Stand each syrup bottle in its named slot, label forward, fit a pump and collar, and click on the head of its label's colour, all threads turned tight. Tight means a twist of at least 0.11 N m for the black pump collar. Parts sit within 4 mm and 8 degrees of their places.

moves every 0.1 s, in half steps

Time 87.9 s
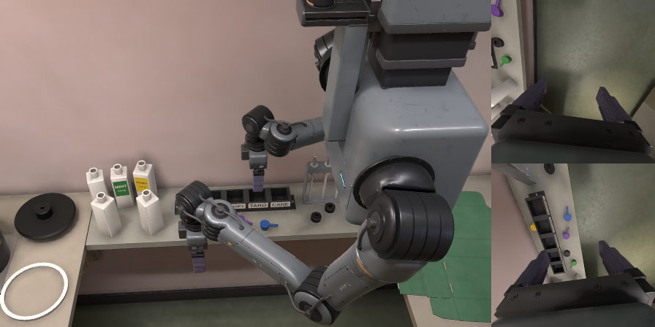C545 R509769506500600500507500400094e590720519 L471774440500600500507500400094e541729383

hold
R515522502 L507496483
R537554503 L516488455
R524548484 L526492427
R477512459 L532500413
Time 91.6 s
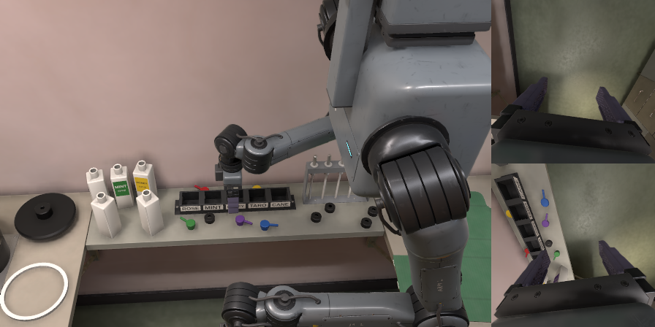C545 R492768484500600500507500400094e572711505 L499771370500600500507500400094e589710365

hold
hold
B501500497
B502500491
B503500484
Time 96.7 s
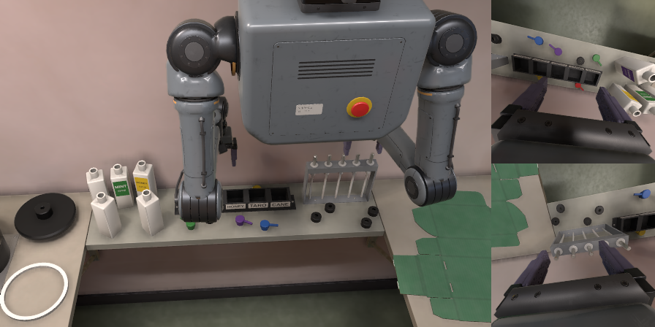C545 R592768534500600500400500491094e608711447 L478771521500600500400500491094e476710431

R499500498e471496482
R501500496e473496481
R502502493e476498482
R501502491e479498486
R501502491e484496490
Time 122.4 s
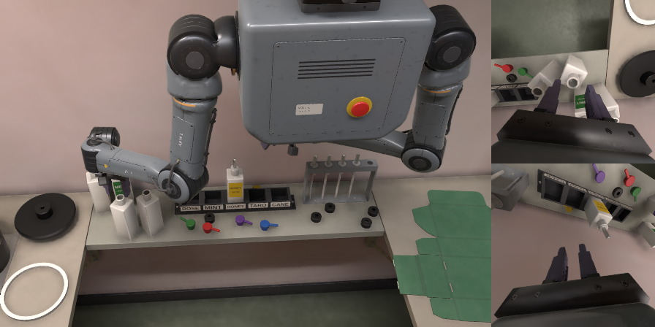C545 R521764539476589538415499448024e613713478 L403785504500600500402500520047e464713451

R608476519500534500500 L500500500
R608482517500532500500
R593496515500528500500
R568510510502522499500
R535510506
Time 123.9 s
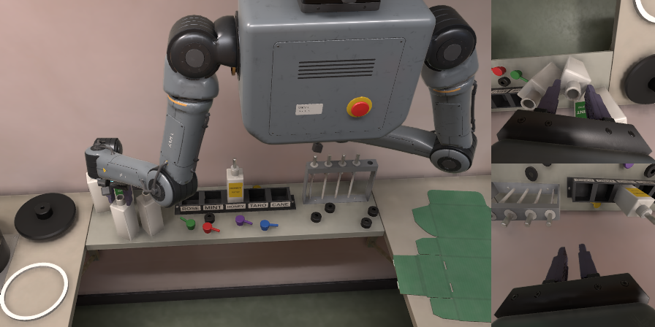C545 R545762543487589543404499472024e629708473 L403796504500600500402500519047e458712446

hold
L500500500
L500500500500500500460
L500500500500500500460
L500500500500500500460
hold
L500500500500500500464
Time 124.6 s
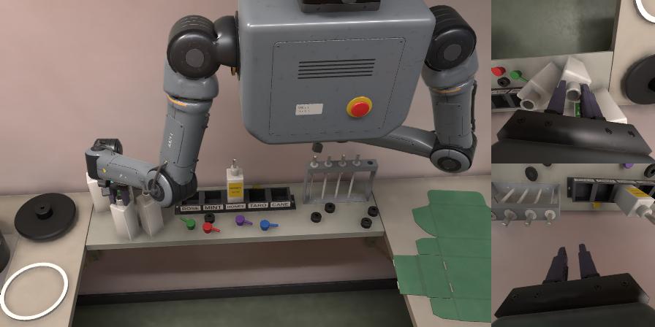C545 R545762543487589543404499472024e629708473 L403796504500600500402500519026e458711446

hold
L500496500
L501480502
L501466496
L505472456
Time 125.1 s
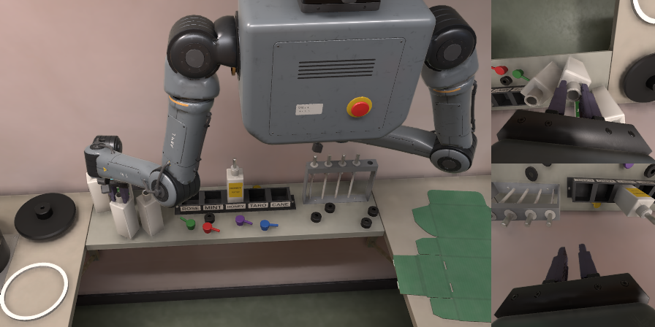C545 R545762543487589543404499472024e629708473 L403792504500600500402500519026e460712446

L513486412
L524490394
L536486405
L560482436
L580478469
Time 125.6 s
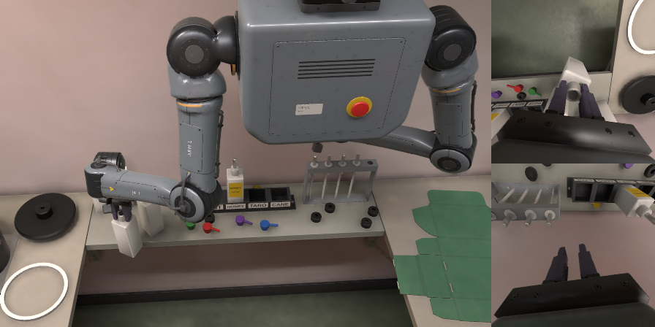C545 R545762543486589543404499472024e629708473 L412787481500600500402500519026e475711434

L588476515
L583478552
L575482573500498500500
L567484580500494500500
R500500500 L562486586500484500500
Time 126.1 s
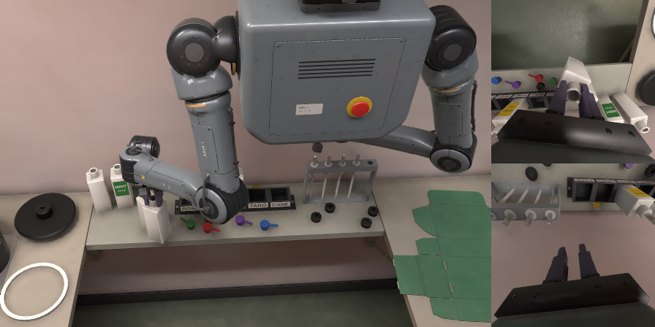C545 R545762543487589543404499472024e629708473 L434782494500600500401500517026e488710433

L557490591502476499500
L554492592502474499500
L550494593502472499500
L547496597502472499500
L540500596500474500500
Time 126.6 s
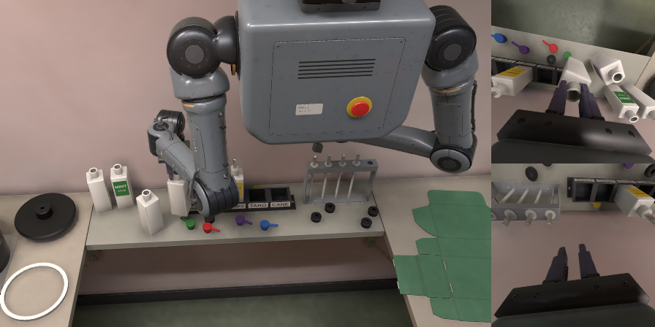C545 R546762543487589543404499472024e629708473 L449780519500600500400500491026e482712440

L526506584500478500500
L516510566502474499500
L507508536502444499500
L504502511500410500500
L502500499499394498500
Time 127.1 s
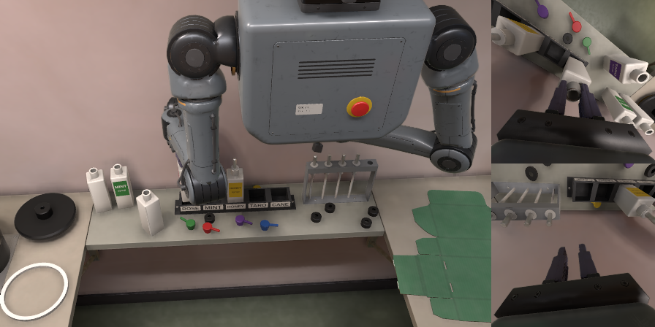C545 R545762543487589543404499472024e629708473 L453782534500600500416500446026e477714448

L500498500500392500500
L498498501500392500500
L497500499500392500500
L500500500500392500500
L500498500500400500500
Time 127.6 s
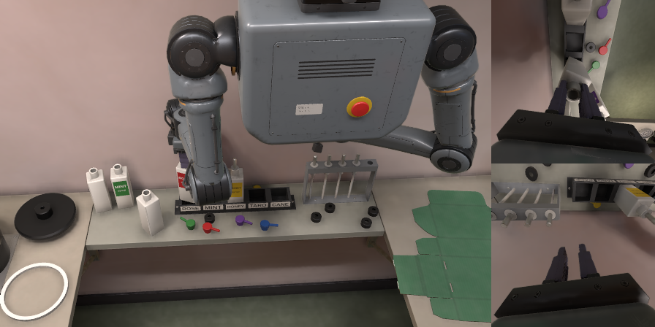C545 R546762543487589543404499472024e629708473 L453782534501600500504500400026e479714448

L500498500500438500500
hold
hold
hold
L500518500
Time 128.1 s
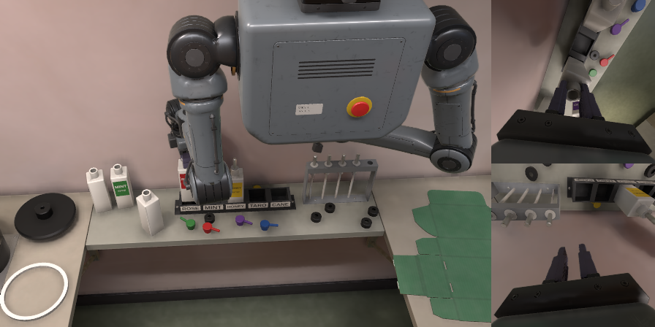C545 R546762543487589543404499472024e629708473 L453782534500600500531500405026e480714448

L502540499499502503500
L504550499
L500548500500500500500e501502510
L501538502
L498524501500500500514
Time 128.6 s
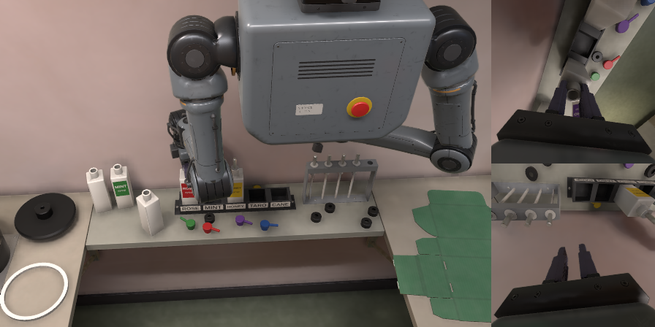C545 R545762543487589543404499472024e629709473 L453793534500600500530500405026e480714451

L500510500
hold
hold
hold
hold
L500494500
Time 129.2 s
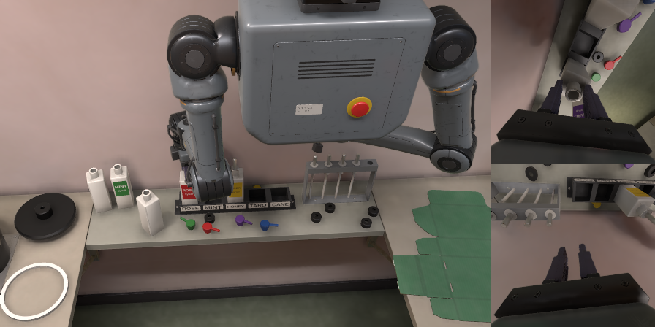C545 R546762543487589543404499472024e629709473 L453795534500600500530500405040e480714451

L500466500
L500440500500508500515
L500456500500546500500
L500486500500586500500
L500498500500604500500
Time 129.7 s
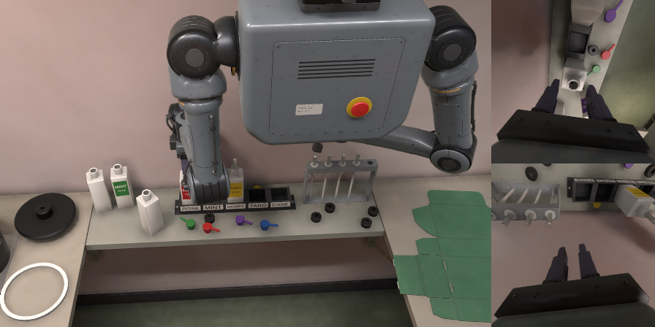C545 R545762543486589543404499472024e629709473 L453786534499600500496500400055e478714448

L498500501500608500500
L500500500499610498500
L503502495498604501500
L510502470501576502500
L516508443503548501500
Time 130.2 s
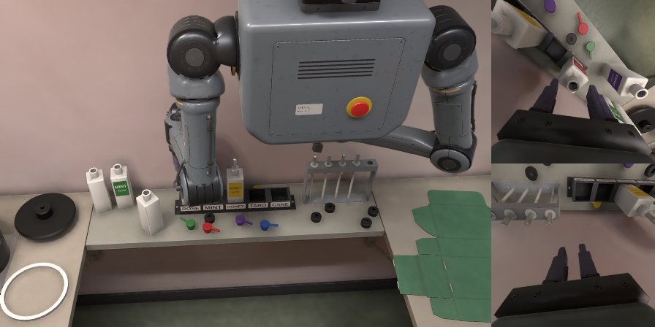C545 R545762544486589543404499472024e629709473 L454786531499600500417499444055e474713445

L527526439504536501500
L531546453505534503500e452484446
L532558467507534502500e435484466
L534564473506534500500e438486483
L533568479504534501500e448492499
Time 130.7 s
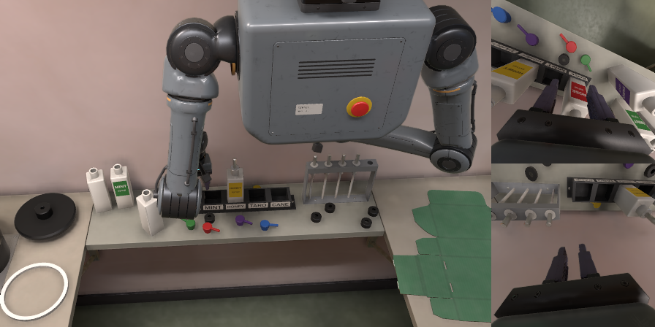C545 R545762543486589543404499472024e629708473 L462799519498600506403499476055e462709433

L531572484504532501500e456496514
L527580494504522499500e473504529
L525586499502512499500e495510544
L519576509
L512560513
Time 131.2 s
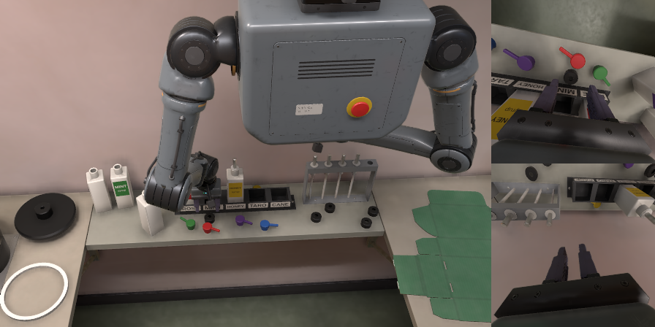C545 R546762543487589543404499472024e629708473 L470820517499600508400499493055e457711442

L503534510
hold
L500500500
hold
L501504502
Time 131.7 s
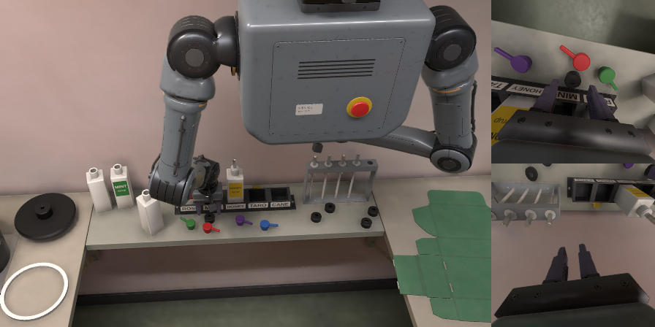C545 R546762543487589543404499472024e629709473 L470825519499600508400499493055e458712446

L501526502
L501548504
L502546506501500497500
L501530504
L498514501500500500500
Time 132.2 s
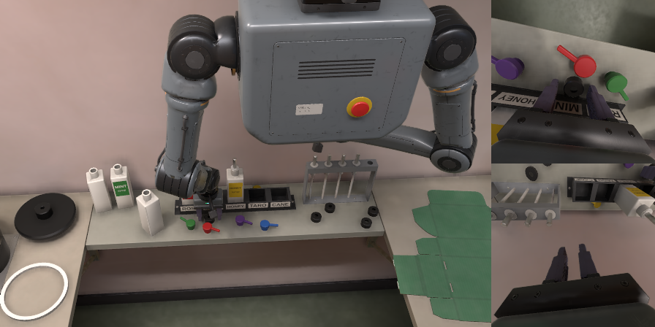C545 R546762543487589543404499472024e629708473 L470834520500600509400501493055e461713454

hold
L500500500
L499500498500500500460
L499500498500500500460
L500500500500500500460
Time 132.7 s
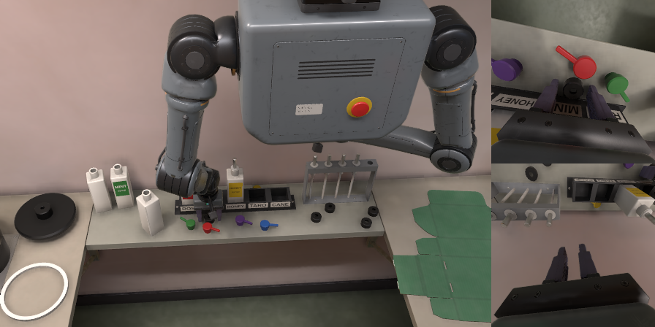C545 R546762543487589543404499472024e629709473 L470834520500600509400500493055e461713454

hold
hold
L500500500500500500460
L500500500500500500465
hold
L500496500
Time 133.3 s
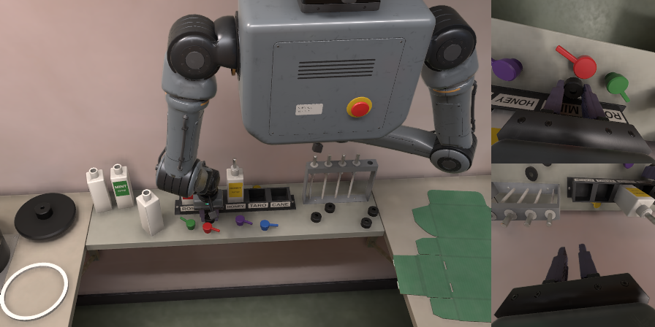C545 R545762543487589543404499472024e629709473 L470834520500600509400500493035e461713454

L500480500
L499462498500498500500
L504440492500484500500
L513422488500472500500
L520416490500466500500
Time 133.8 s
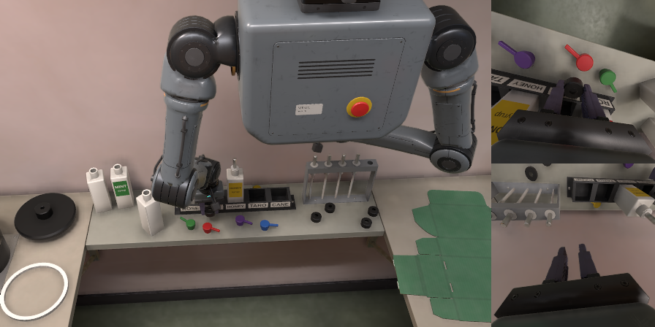C545 R545762543486589543404499472024e629709473 L471821518499600509402500482035e460712443

L522416497500464500500
L522416504500464500500
L523416507500464500500
L526416511500464500500
L529418514498464501500
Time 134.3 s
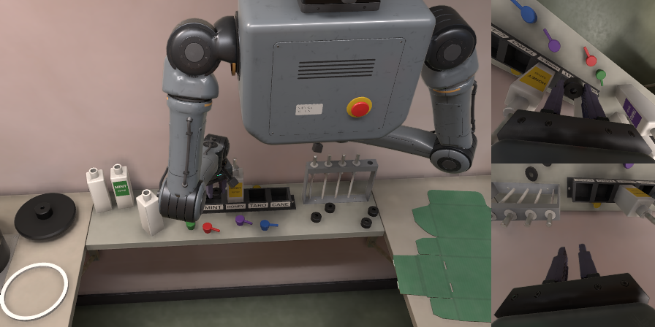C545 R545762543486589543404499472024e629709473 L477798519496600508413501451035e466710432

L531420518498464501500
L530420522500464500500
L530422524500464500500
L532426530500464500500
L536440543500466500500
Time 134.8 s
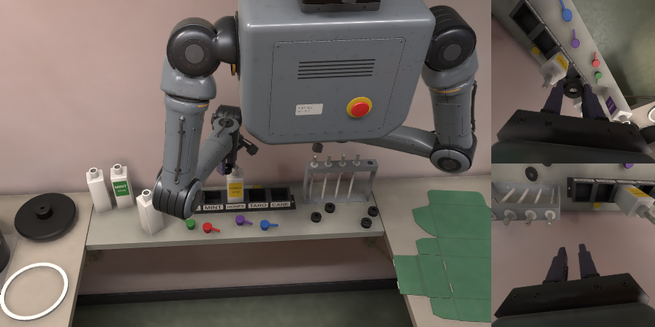C545 R545762543486589543404499472024e629709473 L486776525493600506435500424035e461710437

L535460554500466500500
L524498551500470500500
L512528540500474500500
L505526522
L500508508500496500500
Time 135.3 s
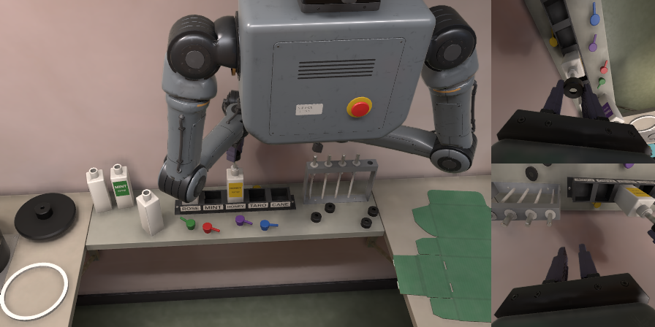C545 R546762543487589543404499472024e629708473 L492776537492600504456500410035e463713451

hold
hold
L500518500
L500538500
L502552499
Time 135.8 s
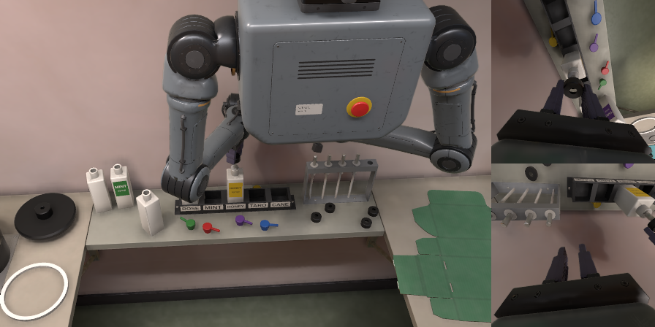C545 R545762543487589543404499472024e629709473 L491780537492600504456500410035e466714451

L500554500
L500544500
L500532500502506499500
L501516502500542500500
L501506502500578500500
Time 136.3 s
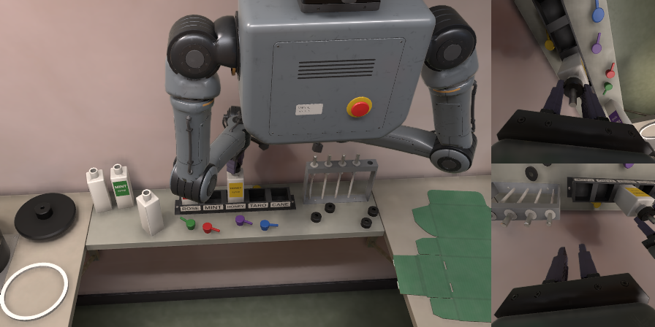C545 R546762543487589543404499472024e629708473 L492790537492600505444500417035e469714451

L500504500500596500500
L502504499500600500500
L502504499500600500500e482498497
L502504499500598500500
L502504499500600500500
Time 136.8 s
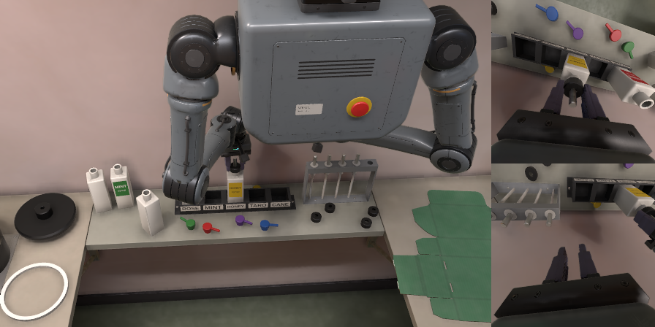C545 R545762543486589543404499472024e629708473 L492790537500600509400501493035e466713449

L502504499500600500500
L499506498500600500500
L501506497501600502500
L501504497500600500500
L501504497500600500500
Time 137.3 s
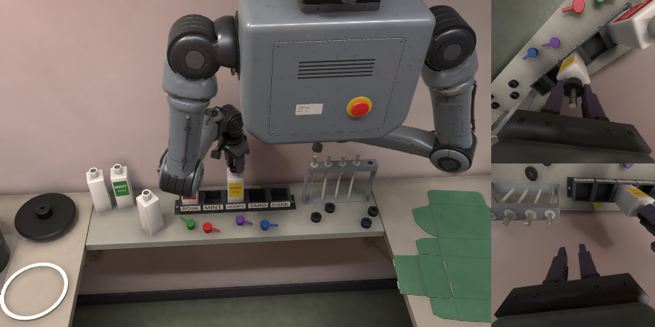C545 R545762543486589543404499472024e629708473 L493790537507600506436500577035e462713455

L499506498500600500500e463494551
L499506498502600499500
L499506498500598500500
L499506496501590502512
L497504499502548506500
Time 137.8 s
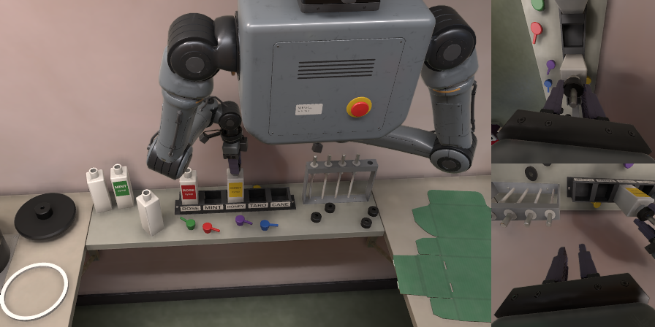C545 R545762543486589543404499472024e629708473 L493790536509600498521500598035e453711469

L496504499503502510500
L496504501504480511500
L496500501504470511500
L498498501502440508500
L500500500501410502500
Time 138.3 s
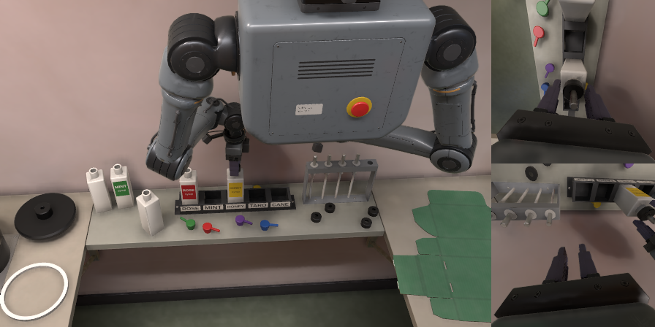C545 R545762543486589543404499472024e629709473 L492790537500600500498500600047e455712466

L502502499500398500500
L500500500500396500500
L498498501500394500500
L500500500500394500500
L500500500500396500500
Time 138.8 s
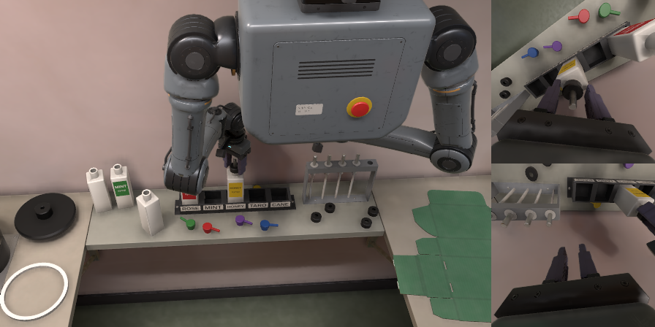C545 R545762543487589543404499472024e629709473 L492791536501600500415501552047e466714456

L500500500500396500500
L500500500501396502500
L501500502501396502500
L500500500500394500500
L500500500500394500500
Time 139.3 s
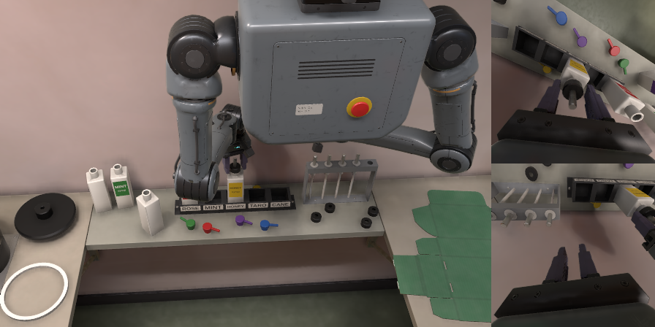C545 R545762543487589543404499472024e629709473 L492791536501600500410500455047e473714451

L500500500500396500500
L500500500501396502500
L500500500501396502500
L499500503500396500500
L499500503500394500500
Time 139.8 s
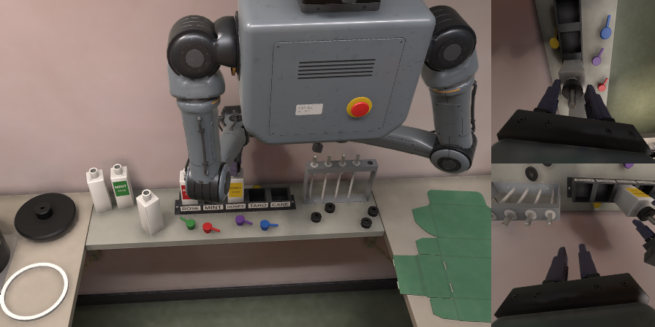C545 R545762543487589543404499472024e629709473 L492791536501600500490500401047e479714450

L500500500500394500460
L500500500500396500460
L500500500498404501460e527498513
L500500500499440503500
L497500499501480502460
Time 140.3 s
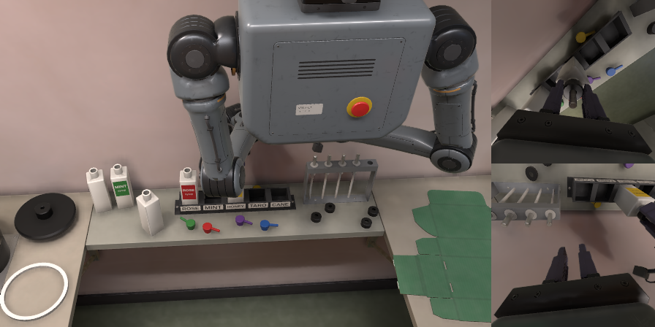C545 R546762543487589543404499472024e629708473 L492791536500600500569500428036e487713453

L500500500500498500490
L500500500500502500490
L500500500500502500490
L500500500
hold
hold
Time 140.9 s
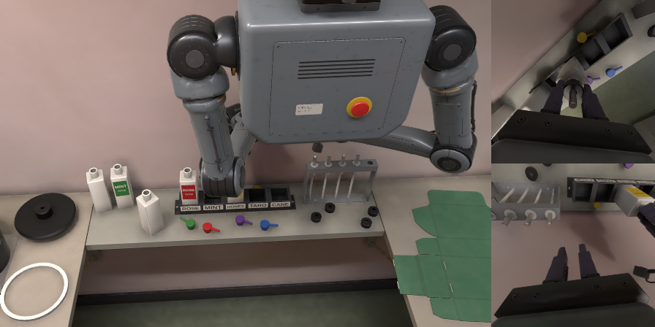C545 R545762543487589543404499472024e629709473 L492791536500600500570500428035e487713453

hold
hold
L500500500500544500500
L500500500500586500500
L498500501500602500500
L500500500502604499500
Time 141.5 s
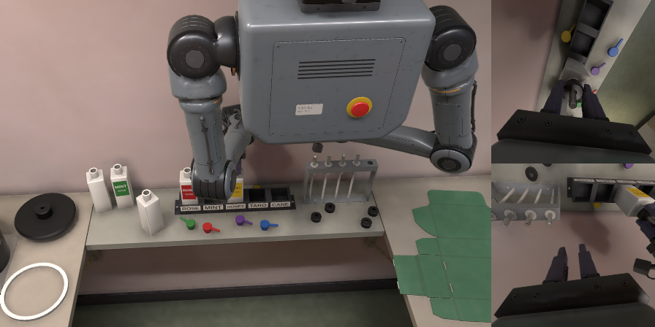C545 R545762543486589543404499472024e629709473 L492791536500600499515499401035e482714452

L500500500502602499500
L500500500502602499500
L501500502502602499500
L501500502502602499500
L501500502502602499500
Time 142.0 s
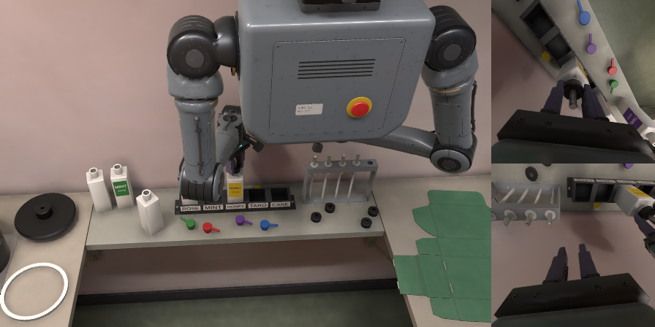C545 R545762543486589543404499472024e629709473 L492791536500600500426500433035e475714450

L501500502502604499500
L501500502502604499500
L501500502500602500500
L501500502500602500500
L500500500499602498500
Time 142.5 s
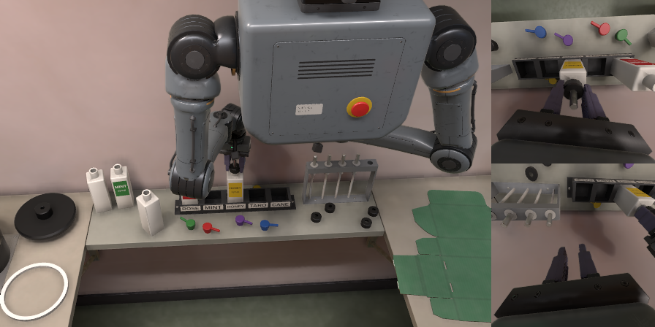C545 R545762543486589543404499472024e629709473 L492791536500600500403500525035e469714453

L500500500501602497500e472498523
L500500500502604499500
L501500502500604500500
L503500501500602500500
L503498501500602500500
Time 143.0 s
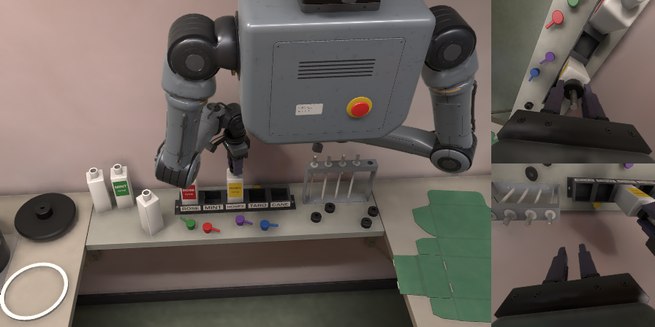C545 R546762543487589543404499472024e629708473 L492791536500600500468499595035e459713461

L500498500499588498512
L500500500499512498500
L500500500500432500500
L501500497500396500500
L500500500500390500500
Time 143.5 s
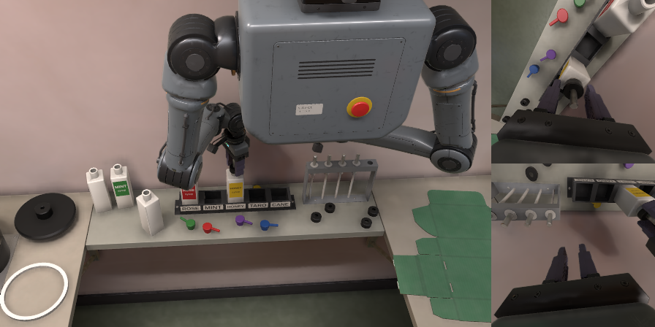C545 R546762543487589543404499472024e629708473 L492791536500600500442500582047e461713460

L498500501500390500500
L500500500500392500500
L500500500500392500500
L500500500500392500500
L500500500501392502500
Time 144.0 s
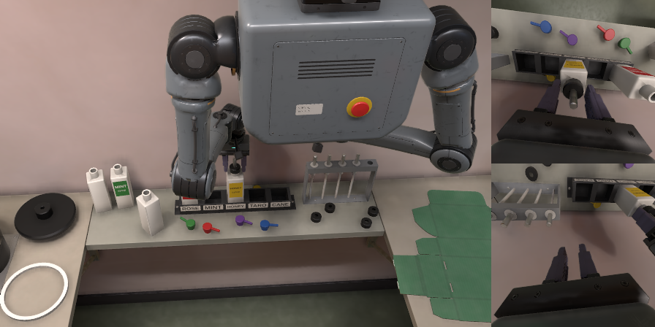C545 R545762543487589543404499472024e629708473 L492791536501600500400501491047e470714452

L500500500501392502500
L500500500500392500500
L500500500500392500500
L500500500500394500500
L500500500500394500500
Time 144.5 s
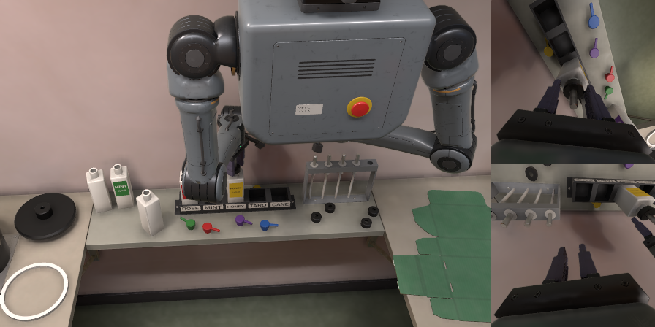C545 R545762543487589543404499472024e629708473 L492791536501600500457500410047e477714450

L500500500501392502500
L500500500499392503460
L498500501498392501460
L500500500500408500460e526498509
L500500500501484502500
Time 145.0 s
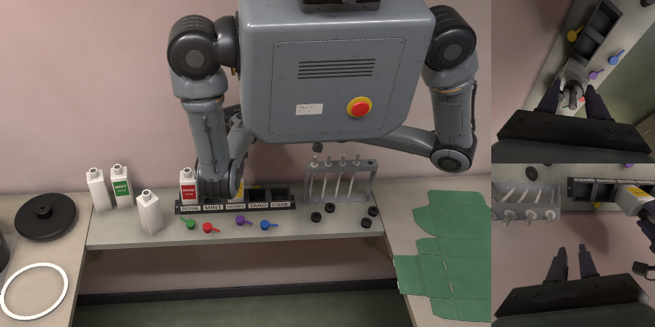C545 R546762543487589543404499472024e629708473 L492791536501600500544500410042e484714452

L498500501501566502500
L498500501500602500464
L500500500500610500500
L500500500500612500500
L500500500501610497500
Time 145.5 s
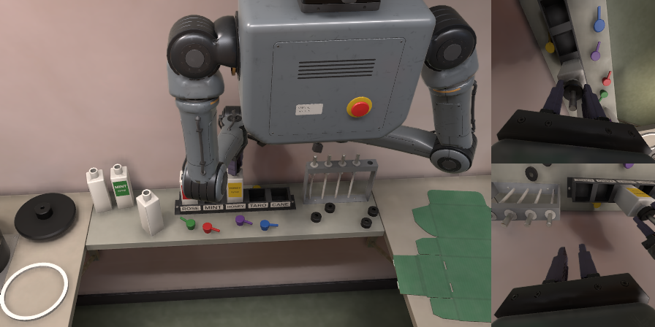C545 R545762543486589543404499472024e629708473 L492791536500600500451500413036e477714450

L500500500501608497500
L501500502500608500500
L499500503500608500500
L499500503502608499500
L501500502502608499500
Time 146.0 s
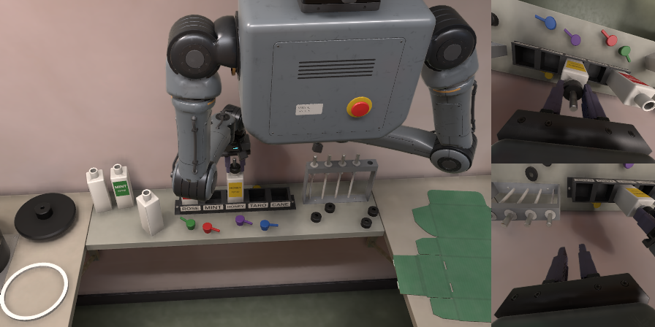C545 R545762543486589543404499472024e629708473 L492791536500600500400500498036e470714452

L501500502500608500500
L501500502500608500500e469498528
L500500500500608500500
L500500500499608498500
L501500502499608498500
